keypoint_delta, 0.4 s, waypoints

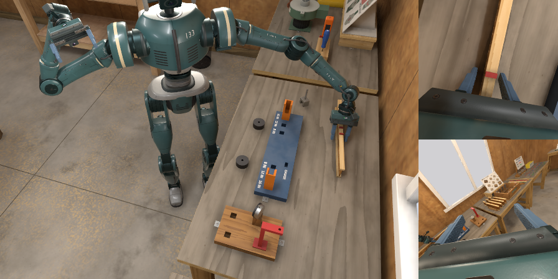R -451 576 900, 48 19 -85, -87 11 -47, 110. L 547 1100 953, -9 92 -38, -97 0 23, 48. Base. Camera 1128, -3 75 66, 100 4 0

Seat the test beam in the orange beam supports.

R500500500 L500500500539500491461500509 B500500500
